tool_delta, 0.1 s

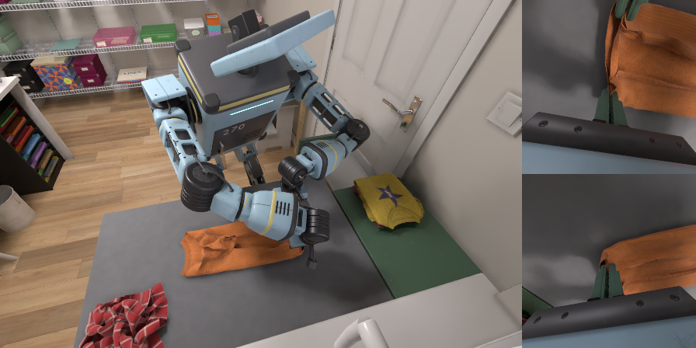R 132 748 387, -7 96 26, -98 -1 -22, 3. L 100 749 507, 0 100 -10, -98 -2 -21, 4. Base. Camera 1553, 0 73 69, 100 0 0

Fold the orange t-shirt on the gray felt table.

R497513487510500497497 L502513487511500501497 B500500500
